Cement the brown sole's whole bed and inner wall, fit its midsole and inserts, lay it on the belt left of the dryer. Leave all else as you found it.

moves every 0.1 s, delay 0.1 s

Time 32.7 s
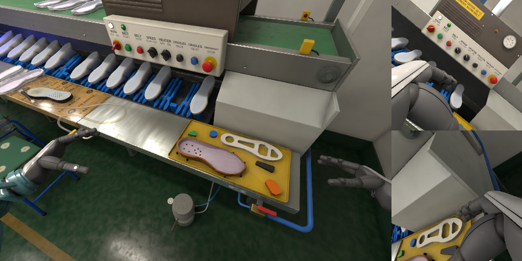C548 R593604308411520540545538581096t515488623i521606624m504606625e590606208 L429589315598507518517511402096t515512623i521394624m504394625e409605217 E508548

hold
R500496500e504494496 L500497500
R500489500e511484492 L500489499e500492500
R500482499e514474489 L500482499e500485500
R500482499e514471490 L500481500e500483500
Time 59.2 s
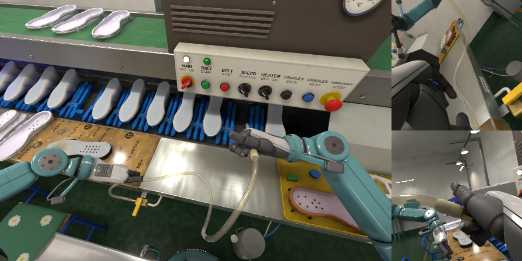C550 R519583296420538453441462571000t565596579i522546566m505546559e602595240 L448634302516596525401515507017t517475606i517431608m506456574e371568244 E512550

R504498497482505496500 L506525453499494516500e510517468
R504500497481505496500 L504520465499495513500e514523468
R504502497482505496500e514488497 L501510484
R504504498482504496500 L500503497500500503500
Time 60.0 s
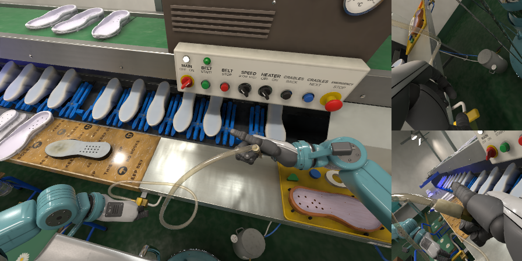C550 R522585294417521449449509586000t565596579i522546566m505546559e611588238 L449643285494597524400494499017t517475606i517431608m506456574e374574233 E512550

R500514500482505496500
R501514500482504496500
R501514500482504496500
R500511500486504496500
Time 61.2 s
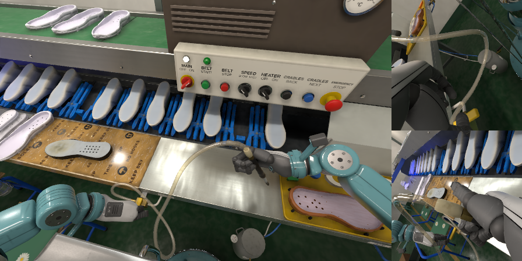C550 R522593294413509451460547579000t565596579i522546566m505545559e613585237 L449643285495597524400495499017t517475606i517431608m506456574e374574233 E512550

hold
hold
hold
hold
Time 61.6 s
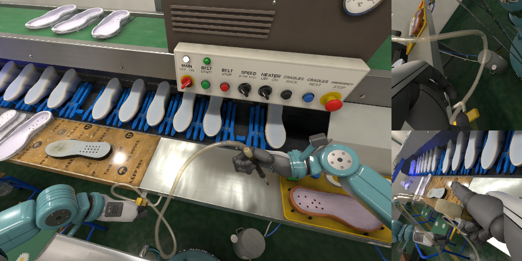C550 R522593294413509451460547579000t565596579i522546566m505545559e613585237 L449643285495597524400495499017t517475606i517431608m506456574e374574233 E512550

hold
hold
hold
hold
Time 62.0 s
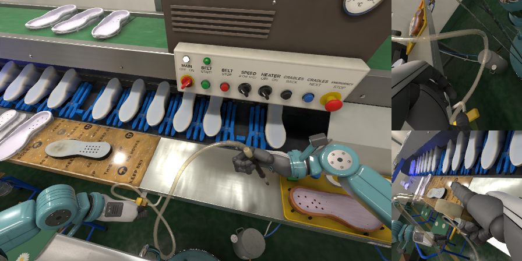C550 R522593294413509451460547579000t565596579i522546566m505545559e613585237 L449643285495597524400495499017t517475606i517431608m506456574e374574233 E512550

hold
hold
hold
R519502496 L499513505
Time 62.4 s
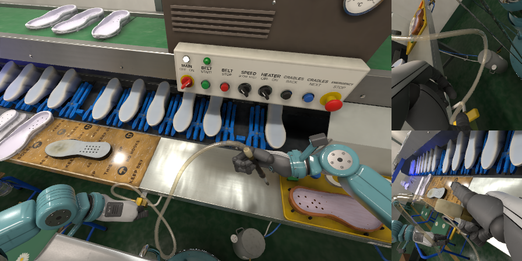C550 R522593294413509451460547579000t565596579i522546566m505545559e613585237 L449643285495597524400495499017t517475606i517431608m506456574e374574233 E512550

R539505492499500500500 L498525510t500498500i501503500
R549506489 L499527510t500496500i501505500
R549506489499500500500 L501521506500499500500t500496500
R548506490 L504512502501493499500t500496500
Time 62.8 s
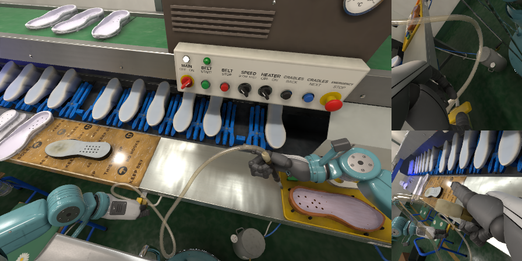C550 R537595291413509451461547579000t565596579i522546566m505545559e620580227 L448652288495597524400495499012t517473607i518435608m506456574e377580235 E512550

R548506490499500499500 L508504500501487497500t500500499i500502499
R548506489 L510500500501483496500t500494497i501507496m500500498
R548506489499500500500 L512499501501482496500t502487494i502512494m500500497
R548506490498500500500e509483488 L514499501501481496500t502484493i502512494m500500497
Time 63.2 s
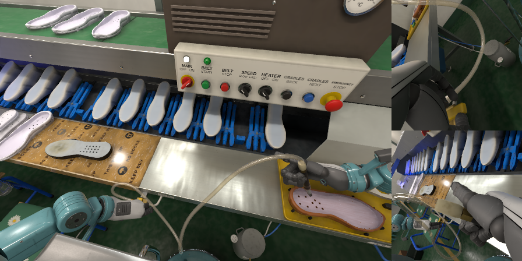C550 R558598286413509452462549579000t565596579i522546566m505545559e625573219 L451654289494597524402498481010t516473607i518440606m506456573e384585225 E512550

R549506490 L514499504502480496500t501497499i499494503m500500502
R549507490499500500500 L513499505502480496500t501497500i498490505m500500502
R548507490499500500500 L512499507502481496500i498490505m500500502
R548507491 L512499508501481495500i499497502m500500501
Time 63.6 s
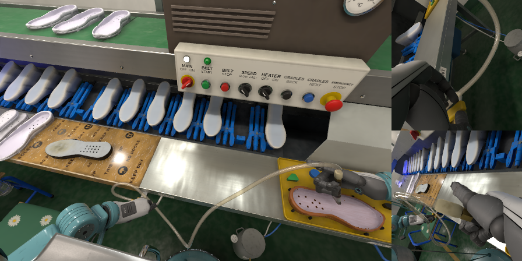C550 R578600282412508452462550578000t565596579i522546566m505545559e628568216 L455654290493597524411504455010t518472607i518437607m506456573e398592212 E512550

R546507491499500499500 L511500510501481495500t500497500e546515476
R539510492 L509501511502481496500t499496499i500501499e548513478
R531513494 L508501512502480497500e543511484
R524516496 L506501513502480497500t498495499e536508489
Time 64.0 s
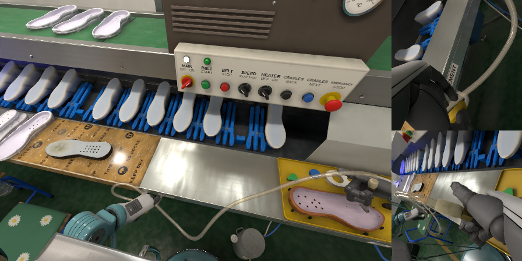C550 R594603278412509453463551578000t565596579i522546566m505545559e628567216 L458654292493597523424510436011t519472607i518436608m506456574e411596205 E512550

R519515497 L505501513502482496500t498494499e532507493
R510510498 L503501510502489497500e521505497
R503504500 Lt498493499e509503501
L500501506501499500500
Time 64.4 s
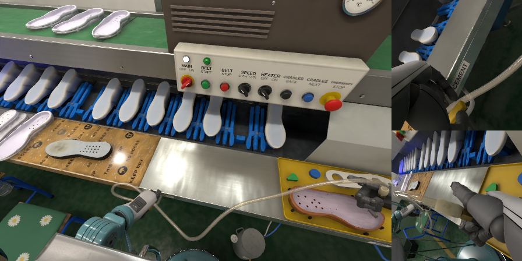C550 R602609276412509453463551578000t565596579i522546566m505545559e626570219 L459653295492597523442514420011t518472607i518436608m506456574e423597200 E512550

R500500501 Lt498492499
hold
hold
Lt498491498
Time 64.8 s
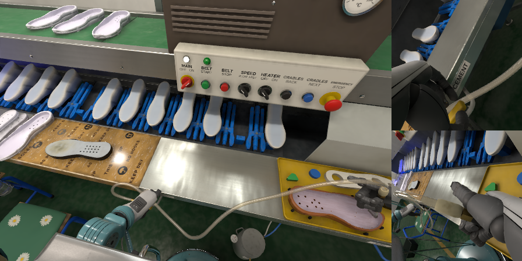C550 R602609276412509452463551577000t565596579i522546566m505545559e626570219 L459654295492597523442514419011t518472607i518436608m506456574e423597200 E512550

R500501501
R501507501 Lt498490498
R501513501
R499514502 Lt498490497
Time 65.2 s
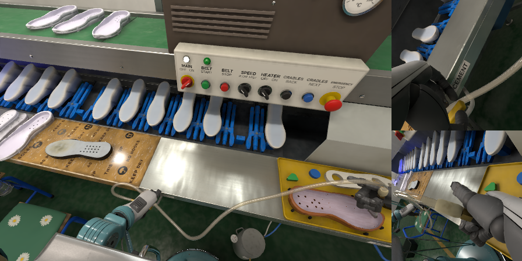C550 R602611276412509452463551578000t565596579i522546566m505545559e625571220 L459654295492597523442514419010t518472606i518436608m506456574e423597200 E512550

R496512503
R490507504
R484504505i501501494m500503495
R481502506 Lt498491498
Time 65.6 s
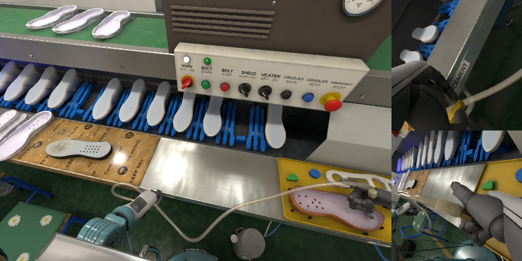C550 R600614277413510452463551578000t565596579i522546566m505545559e625573221 L459654295492597523442514419009t518471605i518436608m506456574e423597200 E512550

R479500506
R479500506
R479500506
R479500507
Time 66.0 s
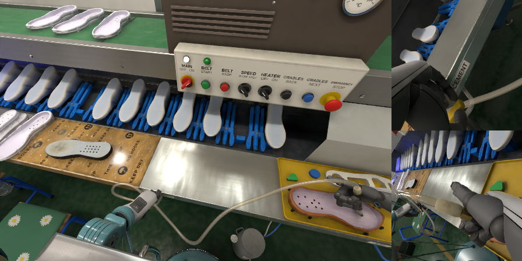C550 R591614280413510452464552578000t565596579i522546566m505545559e624574219 L459654295492597523442514419009t517470606i518436608m506456574e423597200 E512550

R480500507e499502500
R480500506
R480500506m500503495
R480500507
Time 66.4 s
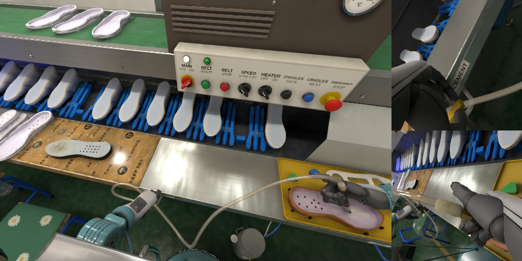C550 R583614282413510452464552578000t565596579i522546566m505545559e624574219 L459654295492597523442514419009t517470605i518436608m506456574e423597200 E512550

R480500507
R480500507
R480500506500501503500
R480498505500501504500
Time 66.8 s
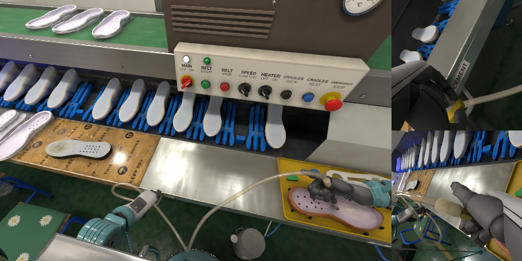C550 R575613284413510452464552578000t565596579i522546566m504545558e623576220 L459654295492597523442514419008t517470605i518436608m506456574e423597200 E512550

R480496505500500506500
R481495505500500507500
R481495505500500507500
R482495505500500508500
